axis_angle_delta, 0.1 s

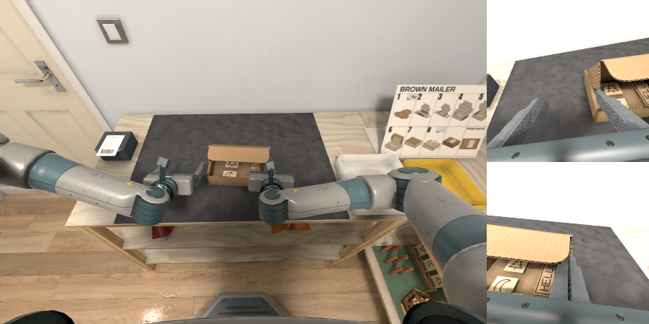R 598 -101 123, 90 -8 -43, -9 -100 -1, 2. L 572 189 139, 84 -6 -54, -6 -100 1, 110. Base. Head -1 52. Camera 131 -1 718, 62 -1 -79, -2 -100 0

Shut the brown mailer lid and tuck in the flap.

right position: -0.3 0.1 -1.2; rotation: -0.03 -1.00 0.00 5.6; gripper: 0.0
left position: 3.3 3.5 0.7; rotation: -0.12 0.93 -0.33 11.5
